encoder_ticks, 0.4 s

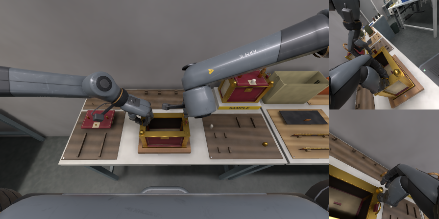R joints 109 59 -111 128 -123 66 -68, 440 -92 939, 1 -1 -100, 99 -17 1, 24, tips 17 27 123, 25 67 125, 6 67 124, -13 41 66. L joints 90 79 -114 120 -49 29 112, 393 87 927, 0 0 -100, 0 100 0, 0, tips 17 -37 123, 24 -52 124, 6 -53 124, -14 -43 56. Torso joints 661. Base. Head 0 55. Camera 121 0 1406, 57 0 -82, 0 -100 0
3288,2717,785,3508,650,2803,1273,24,17,27,123,25,67,125,6,67,124,-13,41,66,3072,2943,751,3411,1490,2384,3325,0,17,-37,123,24,-52,124,6,-53,124,-14,-43,56,661,0,0,2048,2047,2674

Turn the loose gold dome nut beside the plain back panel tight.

3371,2844,608,3486,695,2344,708,24,17,27,123,25,67,125,6,67,124,-13,41,66,3066,2939,749,3406,1491,2381,3323,0,25,-74,103,22,-31,112,6,-35,114,-13,-43,56,661,0,0,2048,2049,2674
